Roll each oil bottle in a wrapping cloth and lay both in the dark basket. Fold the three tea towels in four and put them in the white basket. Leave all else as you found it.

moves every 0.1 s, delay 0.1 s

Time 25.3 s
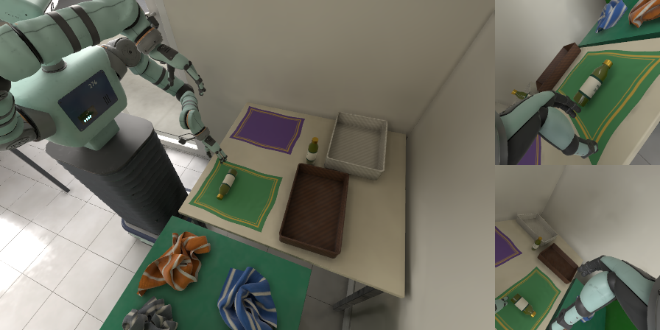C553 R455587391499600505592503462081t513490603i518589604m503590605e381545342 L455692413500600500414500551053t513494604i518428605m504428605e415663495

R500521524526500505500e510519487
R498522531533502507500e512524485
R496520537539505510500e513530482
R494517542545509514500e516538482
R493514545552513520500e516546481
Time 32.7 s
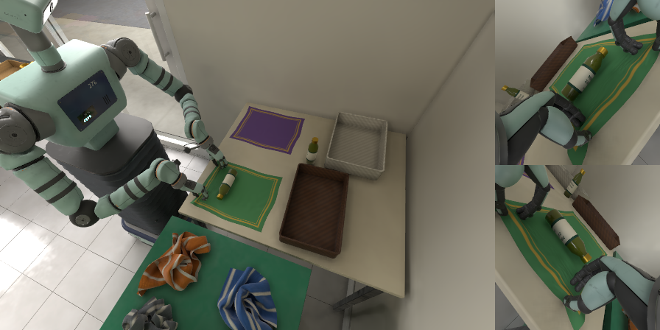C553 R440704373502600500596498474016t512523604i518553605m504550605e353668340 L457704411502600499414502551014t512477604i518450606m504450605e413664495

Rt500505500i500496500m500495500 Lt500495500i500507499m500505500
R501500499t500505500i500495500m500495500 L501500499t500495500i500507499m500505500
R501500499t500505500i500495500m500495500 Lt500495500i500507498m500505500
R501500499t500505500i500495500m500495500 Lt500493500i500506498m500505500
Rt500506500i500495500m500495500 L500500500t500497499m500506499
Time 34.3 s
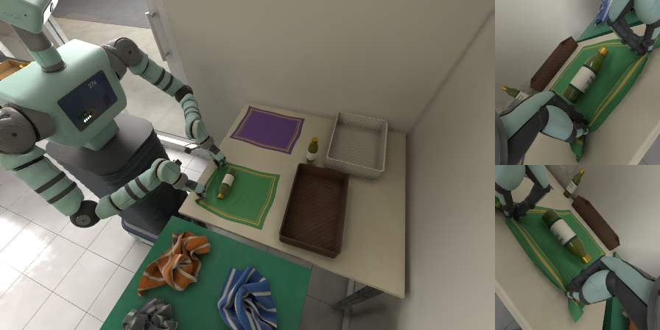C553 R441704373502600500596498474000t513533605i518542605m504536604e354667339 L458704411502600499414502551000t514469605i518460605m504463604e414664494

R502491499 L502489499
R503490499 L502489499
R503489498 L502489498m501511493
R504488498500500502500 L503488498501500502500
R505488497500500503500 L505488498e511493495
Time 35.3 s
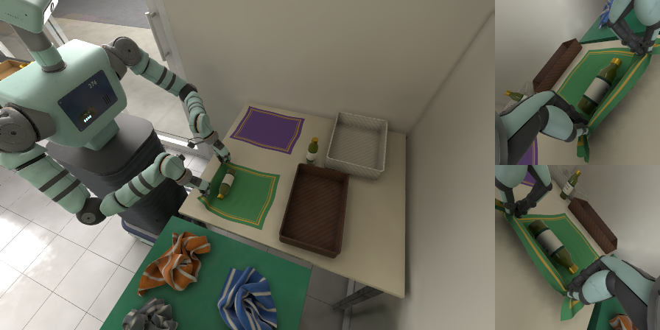C553 R447694370496600501597504474000t513534605i518542605m504535603e361664340 L464694409496600502414496551000t513469605i518460605m504463604e420660490

R509492495501500503500 L510492496502500503500
R510493495501500504500 L510493496502500503500
R511494495501500504500 L510495496502500503500
R511495495501500503500 L511496495502500503500
R511497495501500503500 L512497495501500503500
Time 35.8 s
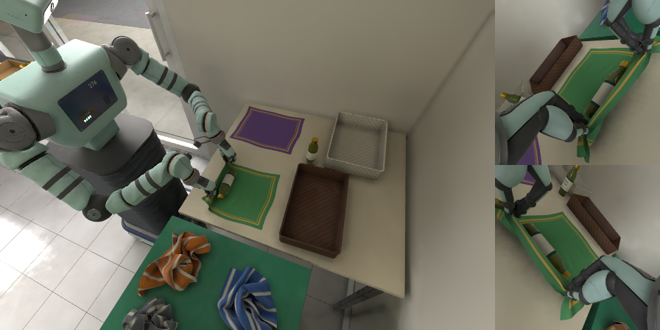C553 R453692368489599503596511474000t513534605i518542605m504534603e368661341 L469692406490599506414488550000t513469605i518460605m504463604e425657484

R511499495501500503500 L511498495501500503500
R511499495501500503500 L512498495502500503500
R512500495501500503500 L512499495502500503500
R511500495501500504500 L511500495502501503500
R510500495501500503500e514488500 L510500496502500502500
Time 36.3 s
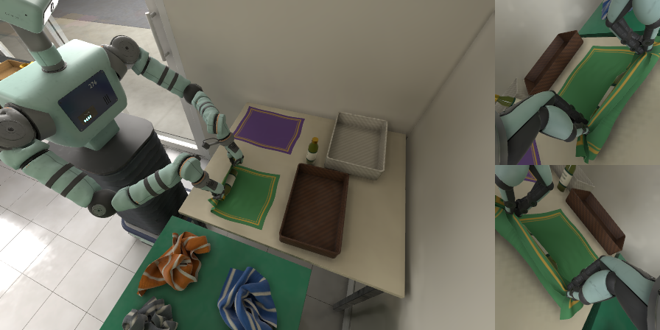C553 R459692365482598505595519475000t513534605i518542605m504534603e375656342 L476692403484598509416481550000t513468605i518460605m504463604e430653478

R509500495500500502500e513487497 L509500496501500502500
R508501495500500502500e512487498 L508501496501500502500
R508501496501500502500e512488499 L508501497501500501500
R507502497501500502500e511488500 L508502497501500501500
R507503497500500502500e510490502 L507503497501500502500
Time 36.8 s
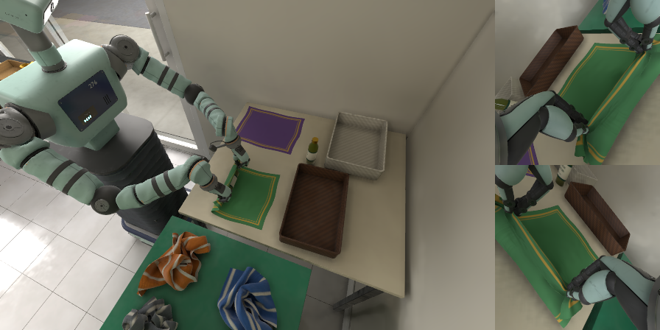C553 R465693363477597506594524475000t513534605i518542605m504534603e382649341 L482693401480597512416477550000t513468605i518460605m504463604e433650472

R507503496500500502500 L507504497501500502500
R506505497501500502500 L506505497501500502500
R504504497 L505504497501500501500
R502501498
R500499500500500500500
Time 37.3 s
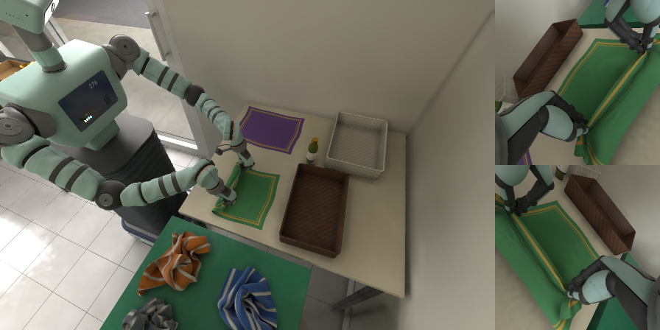C553 R468696361474596507593527475000t513534605i518542605m504534603e386645343 L485696399476596514417473549000t513468605i518460605m504463604e435647467

L499498501500500500500
R498499500
R498499500
hold
hold
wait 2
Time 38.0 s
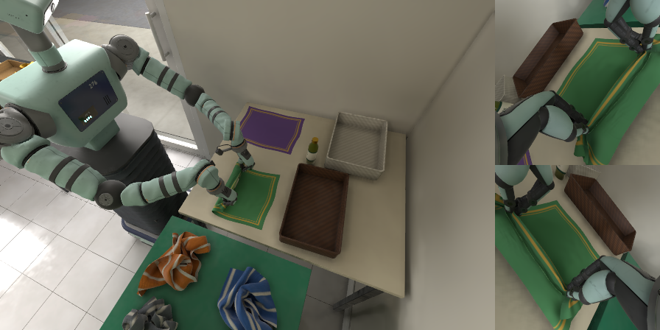C553 R469696361474596507593527475000t513534605i518542605m504534603e386645343 L485696399476596514417473549000t513468605i518460605m504463604e435647466

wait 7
R500500499500500501500 L500500500
R501502499 L501502499501500501500
R501503499500500501500 L502503499501500502500
R501503498500500502500 L502503499501500502500
R502502498 L502503500
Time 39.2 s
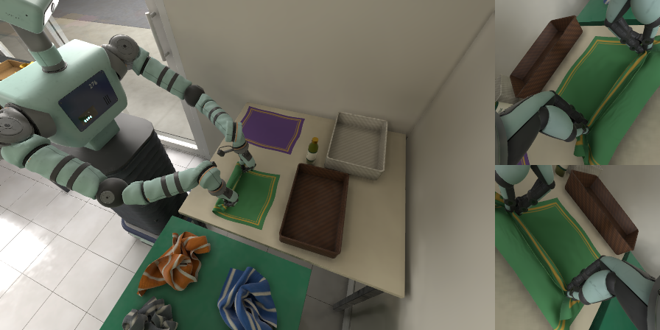C553 R469698361472596507592529475000t513534605i518542605m504534603e388644345 L486698399474596515418470549000t513468605i518460605m504463604e435646465

R501502499501500501500 L502503500501501500500
R500501500
hold
hold
R498498499
hold
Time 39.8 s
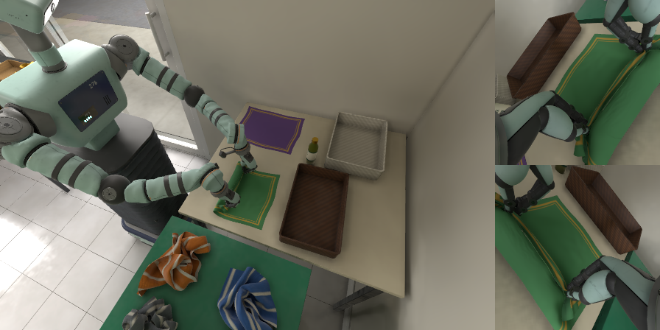C553 R470699360470595508592531475000t513534605i518542605m504534603e389642346 L487699399474595516418469549000t513468605i518460605m504463604e435646463

hold
R499498500t505536478i497475486m501493495 Lt505464478i496524485m501509494
R500498499t502520490i498489494m500504500 L501499500t502478489i498510494m500498498
R501498499t500497499i499509500m499520504 L502498500500500501500t500502498i500489501m500487501
R501498499t500479501i501519500m499526503 L501498499t499514500i499481501m500478502
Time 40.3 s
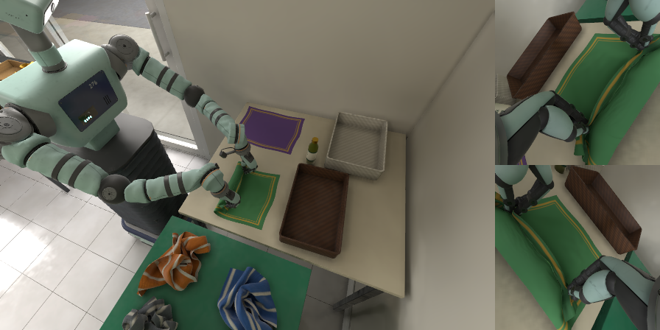C553 R471699360470595508592531475000t512539603i516543605m504536602e390642346 L488699399474595516419469549000t514466604i521459605m503460604e435645462

R501498499500499500500i502516500 L501498499t499519501i497479500m500482501
R501498499t500484501m500512500 L501498499t499515501i498486499m500486500
R501498499 L501497499t500506500i499495499m500495500
R501497499t500498500 Lt500501500
R501497499 L501498500500499500500
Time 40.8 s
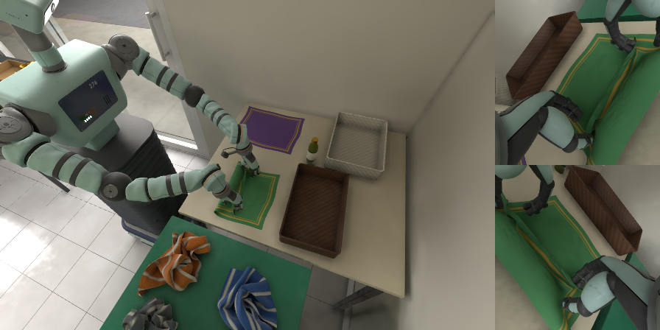C553 R472699359470595508592531476030t513518604i517561606m503560605e391640347 L489699398473595516419469549032t513483604i518438605m503439605e436644461

R501497499499500499500 L501498499
R500495498499500498500 L501495499499500498500
R500493498499500496500 L501492500498500496500
R500490498499500495500 L501489500498500496500
R500487498499500495500 L501486499498500496500
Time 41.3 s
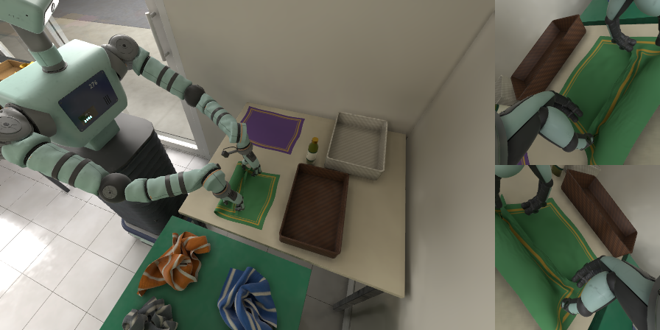C553 R474697358474596506593527476031t513517604i517561606m503561605e391640346 L491697398476596514417472549031t513483604i518439605m503439605e436644461

R499485497499500496500 L501485500498500496500
R498485496499500496500 L500486500498500496500
R495485496499499494500 L497487500497499494500
R490485495498499492500 L494488500496499493500
R484484493498498491500 L492489500496499492500
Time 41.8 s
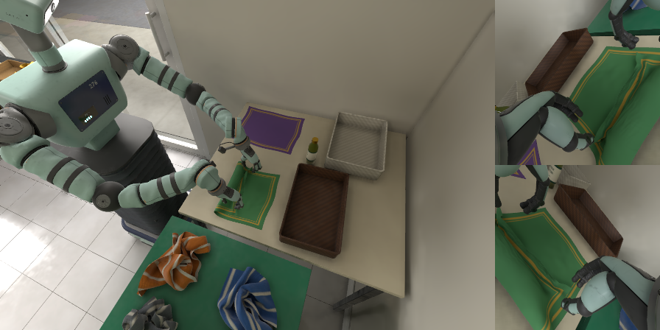C553 R473690356483599504596517476031t513517604i517561606m503561605e387643341 L491691397485598509415483549031t513483604i518439605m503439605e436645466

R479484490499498491500 L489489500495499492500
R473484487498498491500 L486489499495499492500
R468483486498498491500 L484489499496498492500
R464483484498498492500e463509472 L481490499496498492500
R460482482498498492500 L479490498496499492500
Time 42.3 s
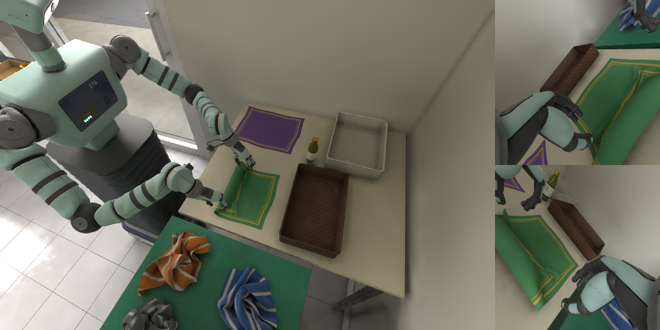C553 R460682350501600500598499479031t513517604i517561606m503561605e371652328 L485686397500600500412500548031t513483604i518439605m503439605e432651474

R456481481499498492500 L477491498496499492500
R458483482499499492500 L478492499496499493500e491509509
R473489489499499496500 L486494500498499496500
L495497500
R500499500
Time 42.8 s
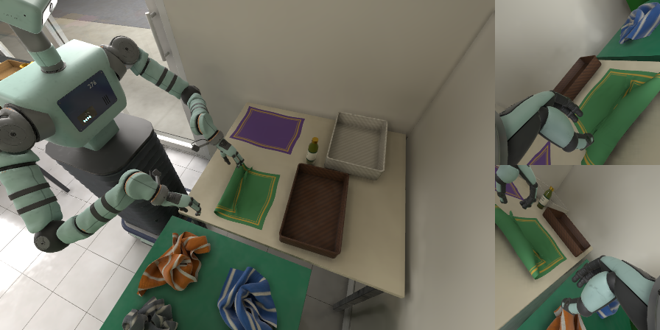C553 R442674342514599497597486482031t513517604i517561606m503561605e349654316 L476682396512599494412513546031t513483604i518439605m503439605e427656479

R501499501500500500500
hold
hold
hold
R499499500
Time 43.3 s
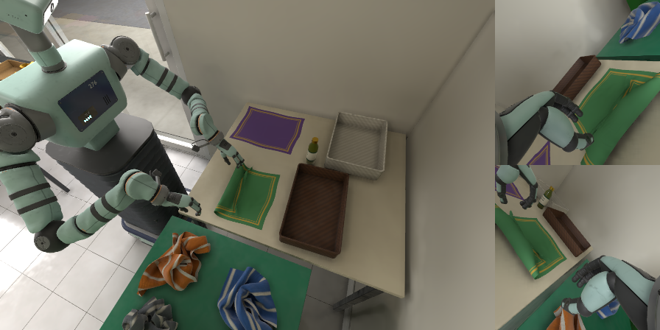C553 R442674342514599497597486482031t513517604i517561606m503561605e349654315 L476682396512599494412513546031t513483604i518439605m503439605e427656479

Lt504498501i500497501m500499500
Lt523488499i501487501m500489503
Lt540470489i503461492m500470502
L499498501t540454474i504452483m500445489
Lt519447463i503459478m500447480
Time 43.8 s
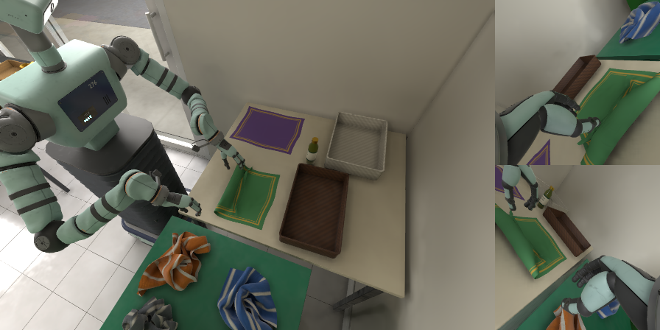C553 R442674342514599497597486482031t513517604i517561606m503561605e349654315 L476682396512599494412513546038t544466601i520413603m503419609e427656479

Lt496456467i502477483m500465480
Lt489474480
Lt493489491i501495495m500494494
Lt494495497
Lt524518501i500499499
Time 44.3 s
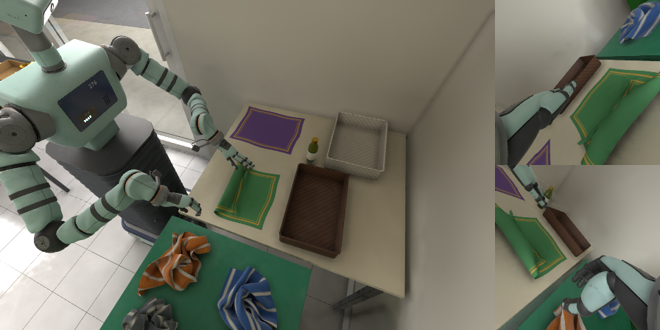C553 R442674342514599497597486482031t513517604i517561606m503561605e349654315 L476682396512599494412513546026t551415563i523380582m503372587e427656479

Lt527517495
Lt527519493
Lt522520489
Lt519523490
Lt515522491
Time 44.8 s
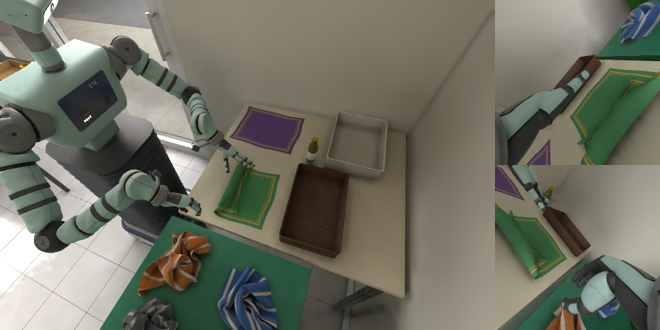C553 R442674342514599497597486482031t513517604i517561606m503561605e349654315 L476682396512599494412513546050t584438555i522379582m503371586e427656479

Lt512522491
Lt510522490
Lt508523489
Lt505525488
Lt503526487
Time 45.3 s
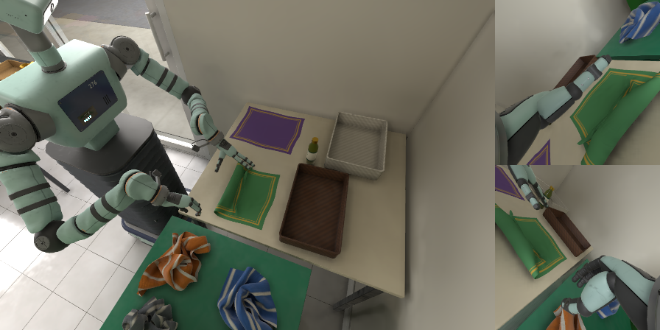C553 R442674342514599497597486482031t513517604i517561606m503561605e349654315 L476682396512599494412513546081t602472540i522379582m503371586e427656479

Lt500524488
hold
R499497500
Re503502498 L499497501e502503500
Re505506497 Le504508499
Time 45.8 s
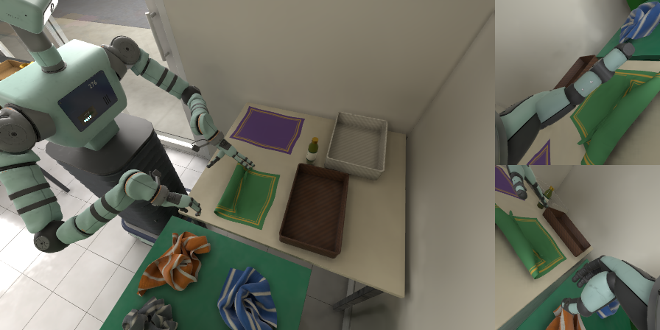C553 R442674341514599497597486482031t513517604i517561606m503561605e349654315 L476682396512599494412513546081t602498527i522379582m503371586e427656479

R500498501e507510496 Le505512498
R500497501e509512496 L500497500e506515497
Re510515495 Le508518496
Re512516494 Le509520495
Re513516494 Le509521494
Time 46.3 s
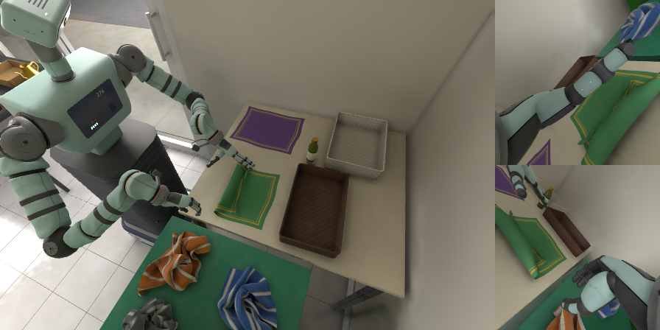C553 R442674342514599497597486482031t513517604i517561606m503561605e352660313 L476682396512599494412513546081t602499527i522379582m503371586e430663478

Re514515494 Le509520493
R499498501e513514494 L499498500e509519493
R499498501e513512494 L499499500e508517493
Re511510495 Le507515494
R499499500e508508497 L499499501e505511495
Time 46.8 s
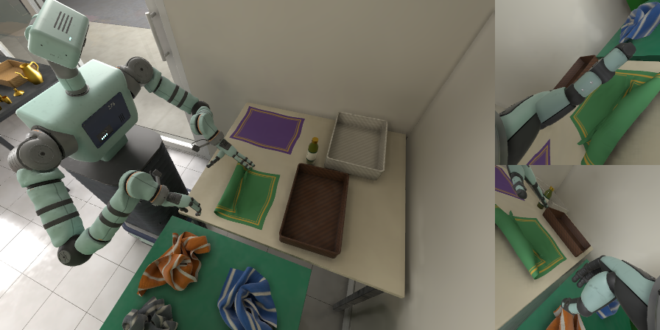C553 R442674342514599497597486482031t513517604i517561606m503561605e359668310 L476682396512599494412513546081t602499527i522379582m503371586e434674474

Re505505499 Le503507497
R499499501
hold
hold
hold
